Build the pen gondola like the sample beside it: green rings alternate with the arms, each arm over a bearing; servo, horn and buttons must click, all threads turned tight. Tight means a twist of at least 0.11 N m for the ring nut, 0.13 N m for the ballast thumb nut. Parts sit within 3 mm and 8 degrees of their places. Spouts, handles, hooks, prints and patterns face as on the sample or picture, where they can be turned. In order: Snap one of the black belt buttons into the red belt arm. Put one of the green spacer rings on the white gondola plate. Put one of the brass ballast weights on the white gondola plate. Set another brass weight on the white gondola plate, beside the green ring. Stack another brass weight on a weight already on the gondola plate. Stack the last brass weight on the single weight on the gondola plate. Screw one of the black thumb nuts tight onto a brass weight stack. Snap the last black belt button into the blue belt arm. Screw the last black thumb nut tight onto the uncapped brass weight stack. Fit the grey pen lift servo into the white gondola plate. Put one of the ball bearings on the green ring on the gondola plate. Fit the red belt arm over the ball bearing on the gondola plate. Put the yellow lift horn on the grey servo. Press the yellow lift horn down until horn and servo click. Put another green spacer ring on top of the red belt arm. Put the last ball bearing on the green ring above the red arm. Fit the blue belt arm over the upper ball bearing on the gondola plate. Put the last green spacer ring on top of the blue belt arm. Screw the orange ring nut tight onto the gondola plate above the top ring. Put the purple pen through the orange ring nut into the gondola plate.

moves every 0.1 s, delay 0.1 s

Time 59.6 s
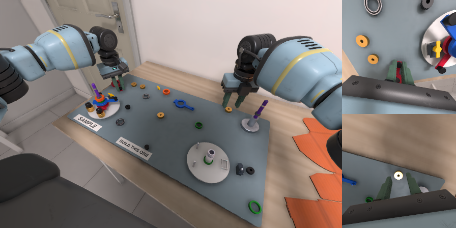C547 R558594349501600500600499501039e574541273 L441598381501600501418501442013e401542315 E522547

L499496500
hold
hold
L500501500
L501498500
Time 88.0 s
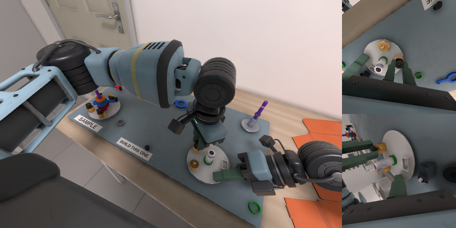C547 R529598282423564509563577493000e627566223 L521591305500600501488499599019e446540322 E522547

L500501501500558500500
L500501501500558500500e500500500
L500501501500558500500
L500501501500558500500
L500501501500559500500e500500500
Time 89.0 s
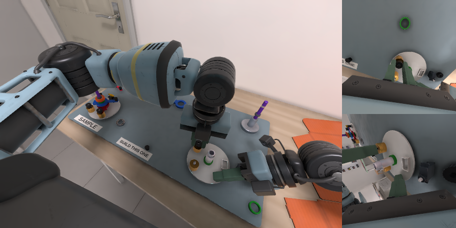C547 R529597282423564509563577493000e627566223 L521591305500600500589500454019e446541322 E522547

L500501500500558500500e501500500
L500501500500559500500
L500501500500556500500
L500501500500543500500
L500501500500528500510e500498500
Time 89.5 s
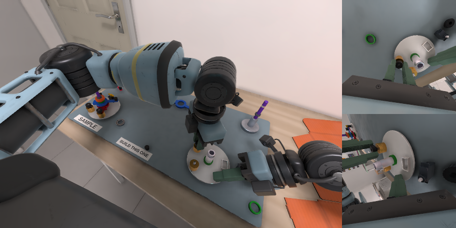C547 R529597282423564509563577493000e627566223 L521591305500600500509500400019e446542322 E522547

L500501500500515500508
L500500500500506500500
hold
L500500500500496500500
L500500501500475500500
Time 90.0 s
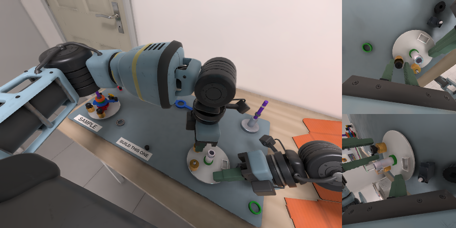C547 R529597282423564509563577493000e627566223 L521591305500600500498500400027e446541322 E522547

L500500501500453500500
L500500501500442500500e499498500
L500501500500441500500
L500500500501441500500
L500500500500440500500e500499500
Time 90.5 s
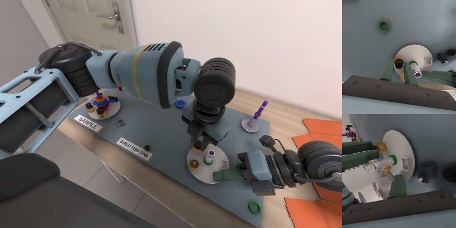C547 R529598282423564509563577493000e627566223 L521592305500600501583500444027e446542322 E522547

L500500500500440500500
L500500501500440500500
L500500500500441500500e500498500
L500500500500441500500
L500500501500440500500
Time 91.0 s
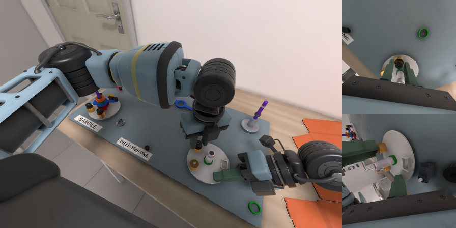C547 R529598283423564509563577493000e627566223 L521592305500600501581499559027e446541322 E522547

L500500501500440500500e500498500
L500500500500440500500
L500500500500440500500
L500501500499441500500e500498500
L500500500500441500500
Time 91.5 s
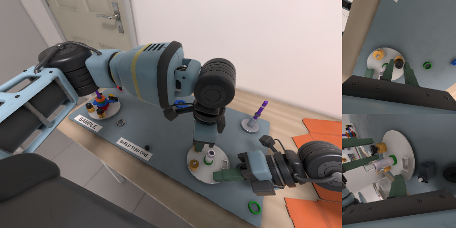C547 R529597282423564509563577493000e627566223 L521592305500600501494499600027e446540322 E522547

L500500500500440500500
L500500500500440500500e500499500
L500500501500440500500
L500500500500441500500e500498500
L500501500500441500500
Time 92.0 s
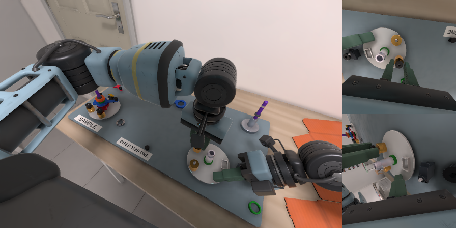C547 R529597282423564509563577493000e627566223 L521591305500600501408499539027e446539322 E522547

L500500500500440500500e500498500
L500500500500440499500
L500500500500443499500e499498500
L499500500500457500500
L499500501500472500482
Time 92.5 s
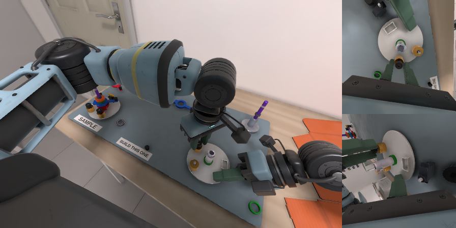C547 R529597282423564509563577493000e627566223 L521591305500600501418501442027e446538322 E522547

L500500501500485500500
L500500500500494500500
hold
hold
L500500500500525500500
